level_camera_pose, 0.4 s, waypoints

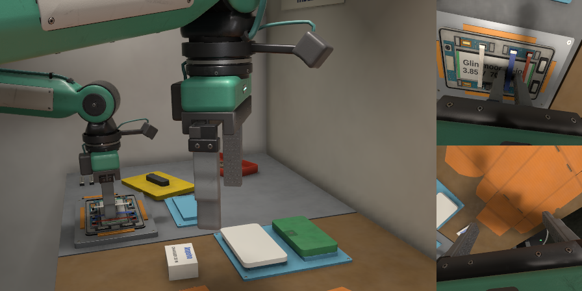R 0 159 443, 0 100 0, -21 0 -98, 110. L -217 323 824, 1 100 0, 28 0 -96, 16. Base. Camera 353, -1 24 97, 100 3 0
R500540361500600500479500402110 L446581456501600500528500404016 B500500500

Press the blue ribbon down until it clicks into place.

L446581460501600500529500404016
